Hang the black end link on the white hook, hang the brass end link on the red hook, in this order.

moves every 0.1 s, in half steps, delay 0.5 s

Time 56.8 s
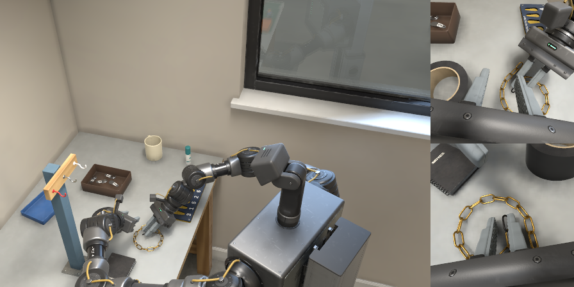C539 R435868559435567464451500587017e538813603 L424845560527562574589514456040e418800448

R502468499501500502500 L508506507501512502500
R514456498503502507500 L514512511500522504500
R533458495509502514500 L518518516500528504500
R554466492513504523500 L525520519501534506500
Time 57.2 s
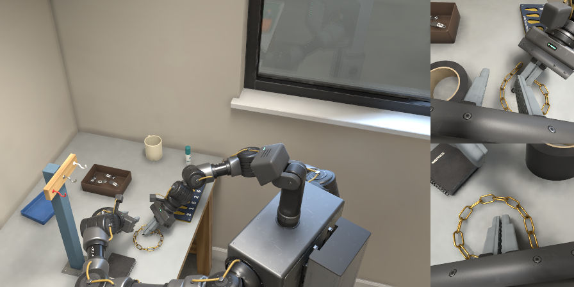C539 R435869559435567464451500587002e538813603 L424845560527562574589514456040e418800448

R571476491516506530500 L526522519501538506500
R572482488516506530500 L525522519499538507500
R566484489515506526500e571530520 L522522518499538507500
R547488491511504519500 L521520517500536504500
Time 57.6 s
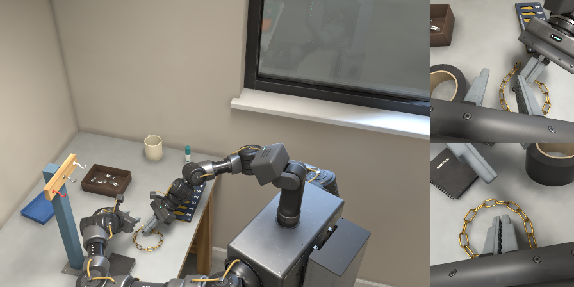C539 R435864559435567464451499587002e540811605 L425846561530562573586515452040e418799451

R531494494509502514500 L518518514500530504500
R514498498 L513512509500522504500e524480551
L509508505499516503500e518480534
L504504503
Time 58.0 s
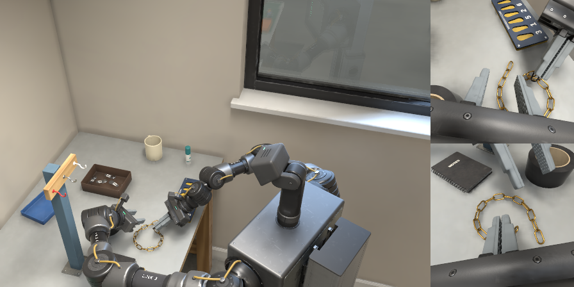C539 R448858557422557474457480588002e554816611 L430851565546563562569518430041e421795463

hold
hold
hold
hold
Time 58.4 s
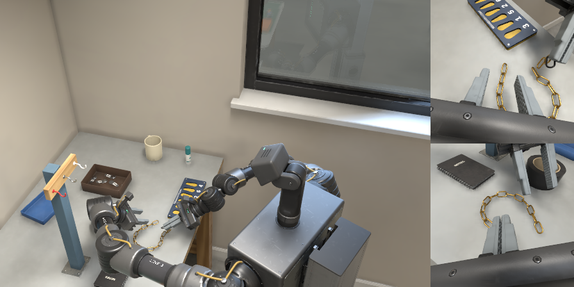C539 R455856556416550479461471587002e562819613 L434854568556565551552521417040e427791477

L507508506501500502477
L515518513
L526530523
L531536528
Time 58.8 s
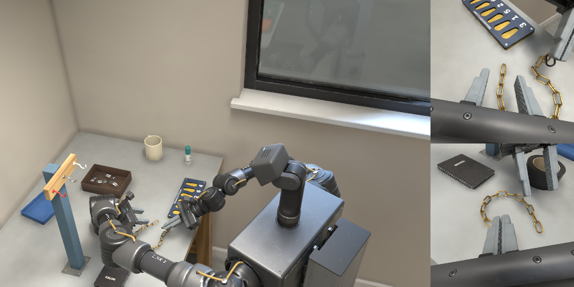C539 R455856556416550479461471587002e562819613 L435855568558565549549520415040e428789480

L530536526
L520530519
L512524512
L510524506
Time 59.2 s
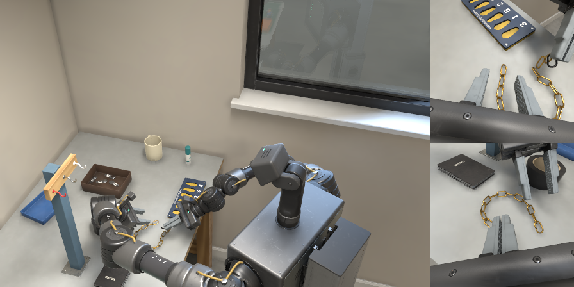C539 R455856556416550479461471587002e562819613 L436857569557566549548521415037e429791480

L504520505
L504518503
hold
L503504501
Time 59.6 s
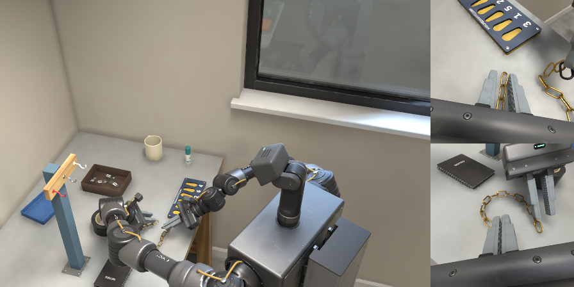C539 R455856556416550479461471587002e562819613 L441863574557566549548521415017e433795485

hold
L500500500500500500483
hold
hold
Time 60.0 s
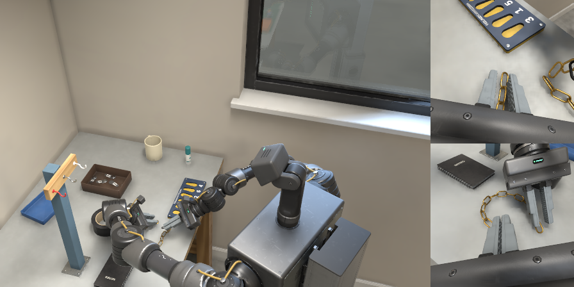C539 R455856556416550479461471587002e562819613 L443868575557566549548521415017e435798487

hold
hold
hold
hold
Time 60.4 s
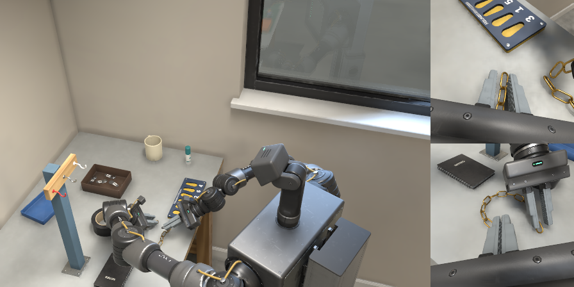C539 R455856556416550479461471587002e562819613 L443868576557566549549521415017e435798487

hold
R500484500 L500482500
R500466500 L500464500
R499442498 L499436498
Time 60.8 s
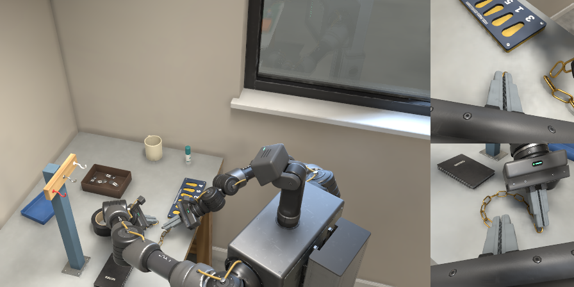C539 R455856556416550479461471587002e562819613 L443868575557566549549521415002e435798487

R498426496501500502500 L498420492500498500500
R490410494502502504500 L493408475501494497500
R480404490504502505500 L487410453502490495500
R465404481506502508500 L481416432504486494500
R452402474509502514500 L477422418503482492500
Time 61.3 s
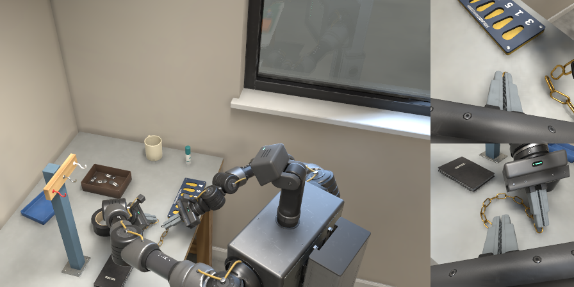C539 R455853556416550479461471587002e562817614 L443865576557566549549521415002e434796486

R449402471509504515500 L474426413503480492500e454482374
R450402473509504515500 L477426414503480492500
R451400475509504515500e439434473 L477426414503480492500
R451404475509504515500e443434474 L477428414503480492500
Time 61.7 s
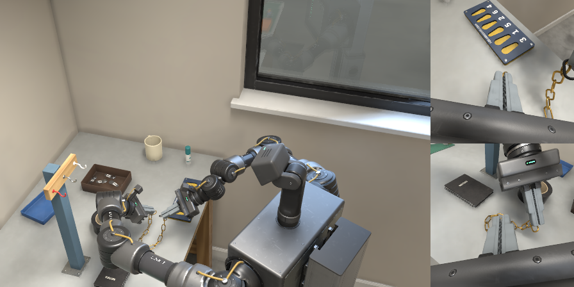C539 R454839555415549480462469587002e556807616 L442850573556565551551521417002e426788476

R450402473509504515500 L474428413503480492500
R450404473509504515500 L474428413503482492500
R450402473509504515500 L475428414503482492500
R451402475509504515500 L476428416501480493500
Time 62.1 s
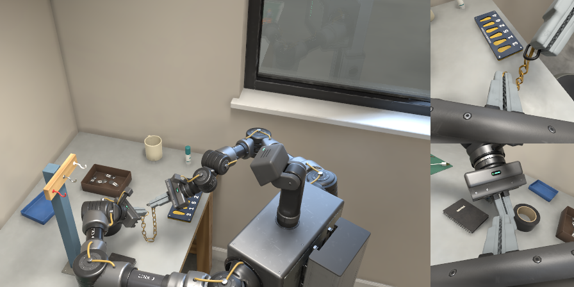C539 R445819551411542485467461586002e543795613 L437835557552562559563520425002e416784450

R451402475509504515500 L476424416501480493500
R452402474509504515500 L475422419503480492500
R451400472508504516500 L471416423505478491500
R451402472508504516500 L468412431505476491500
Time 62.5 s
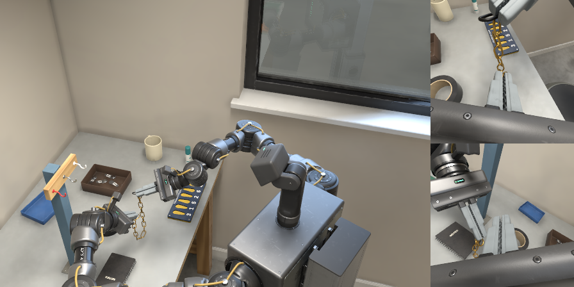C539 R433797545406532490474451583002e532783607 L431818537544557569575518436002e414781427

R458416476509502514500 L466406443502474490500
R466428483508502512500 L466400452502472490500
R475448490504502509500 L464394462504472489500
R485464492503502507500 L463392469505470491500
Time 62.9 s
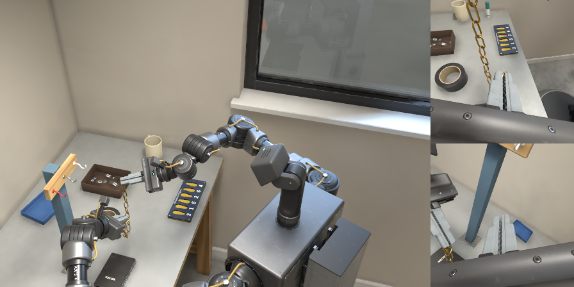C539 R423778540403523494482443580002e523771599 L426803520537554575584515448002e417777407

R494482496 L461392474505470491500e512456488
R497494499 L460392477504470489500
L458388478504468489500
L461390478504468489500
